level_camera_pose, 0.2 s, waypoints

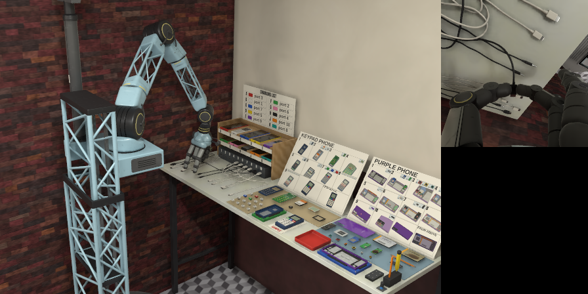R -90 982 2488, -9 99 14, -55 7 -84, 7, tips 0 -18 158, 30 95 176, 0 13 160, -30 96 176. Camera 1063, 0 34 94, 100 -1 0
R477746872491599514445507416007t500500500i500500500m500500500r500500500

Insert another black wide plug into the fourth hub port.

R480745875496599514417505444000t500509494i500499500m500486492r500499500
